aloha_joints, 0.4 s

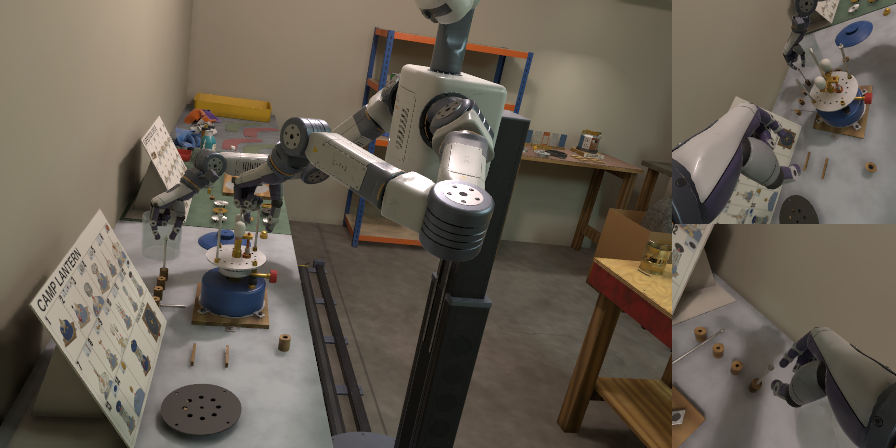R joints 37 24 -38 74 43 -52 11, 659 -140 940, 0 21 -98, 95 30 6, 10, tips 15 29 124, 15 66 126, 7 43 74, -10 40 66, -21 39 60. L joints 46 69 -47 128 74 -63 8, 446 216 1132, 0 0 -100, -70 71 0, 28, tips 15 -17 124, 15 -76 126, 6 -43 74, -10 -40 66, -21 -40 59. Torso joints 862. Base. Camera 513 1325 1538, -19 -92 -33, -98 14 15
[0.796, 1.212, -0.814, 2.241, 1.298, -1.098, 0.138, 0.29, 0.015, -0.017, 0.124, 0.015, -0.076, 0.126, 0.006, -0.043, 0.074, -0.010, -0.040, 0.066, -0.021, -0.040, 0.059, 0.638, 0.423, -0.669, 1.300, 0.757, -0.900, 0.188, 0.11, 0.015, 0.029, 0.124, 0.015, 0.066, 0.126, 0.007, 0.043, 0.074, -0.010, 0.040, 0.066, -0.021, 0.039, 0.060, 0.862, 0.000, 0.000, 0.000]

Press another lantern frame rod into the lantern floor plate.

[0.796, 1.212, -0.814, 2.240, 1.298, -1.098, 0.138, 0.29, 0.015, -0.017, 0.124, 0.015, -0.077, 0.126, 0.006, -0.044, 0.074, -0.010, -0.040, 0.066, -0.022, -0.039, 0.060, 0.623, 0.399, -0.677, 1.272, 0.743, -0.866, 0.187, 0.11, 0.015, 0.029, 0.124, 0.015, 0.066, 0.125, 0.007, 0.043, 0.074, -0.010, 0.040, 0.065, -0.021, 0.039, 0.060, 0.862, 0.000, 0.000, 0.000]
